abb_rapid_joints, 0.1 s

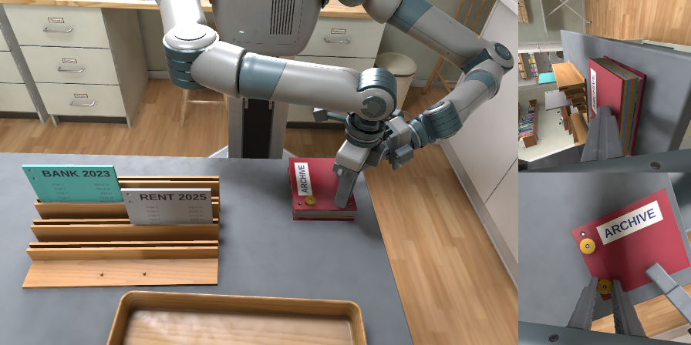R joints 89 -7 -88 67 -92 92 -164, 613 168 866, 0 0 -100, -86 52 0, 23. L joints 31 66 -45 120 111 -36 42, 528 180 854, 29 -87 -40, -16 37 -91, 0. Torso joints 610. Base. Camera 1159 -49 1479, -71 4 -71, 1 100 5
T_ROB_R: MoveAbsJ [88.7,-7.5,-87.6,67.4,-92.1,91.6,-164.1], vmax, fine, tool0;
T_ROB_R: g_MoveTo 23.3;
T_ROB_L: MoveAbsJ [31.4,65.6,-45.1,120.1,110.6,-35.7,42.1], vmax, fine, tool0;
T_ROB_L: g_MoveTo 0.0;
Set_torso [609.8];
Set_base [0.0,0.0,0.0];

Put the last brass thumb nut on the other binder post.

T_ROB_R: MoveAbsJ [88.2,-7.5,-88.0,67.3,-92.5,91.1,-164.2], vmax, fine, tool0;
T_ROB_R: g_MoveTo 14.7;
T_ROB_L: MoveAbsJ [31.6,65.5,-45.5,119.9,110.0,-36.0,42.8], vmax, fine, tool0;
T_ROB_L: g_MoveTo 0.2;
